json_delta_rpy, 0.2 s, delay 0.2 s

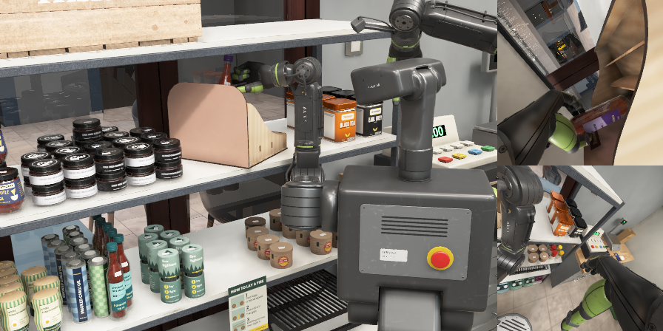R 293 40 525, 0 0 -100, 100 0 0, 96, tips 15 -12 123, 21 106 124, 4 106 125, -13 107 122, -28 104 102. L 383 476 515, -49 85 -19, -87 -49 2, 34, tips 16 -21 124, 23 -70 125, 6 -70 125, -10 -43 56, -22 -42 50. Camera -1145 56 794, 93 22 -29, 22 -97 -3

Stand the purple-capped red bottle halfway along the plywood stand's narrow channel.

{"left": {"position": {"x": -1.7, "y": 5.3, "z": -14.5}, "rotation": {"roll": -1.8, "pitch": -1.7, "yaw": 2.4}, "grip": 0.20}}
